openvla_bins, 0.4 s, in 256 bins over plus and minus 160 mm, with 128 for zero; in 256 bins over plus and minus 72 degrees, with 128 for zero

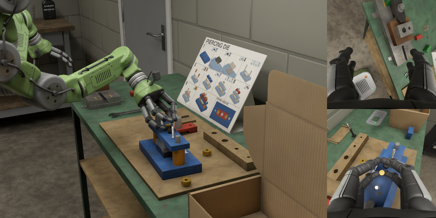R 18 40 1319, 58 76 -29, -69 27 -67, 0, tips 18 -7 145, 18 6 144, -18 14 145, -18 -12 145. L -463 -169 1855, 36 68 64, 92 -35 -14, 126, tips 18 74 147, 18 -74 147, -18 -74 147, -18 74 147. Base. Camera 616, -4 -94 -34

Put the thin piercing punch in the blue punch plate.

129 127 127 128 128 128 18 128 123 128 128 133 129 128 132 129 128 124 129 128 128 128 128 128 128 255 128 128 128 128 128 128 128 128 128 128 128 128 128 128 128
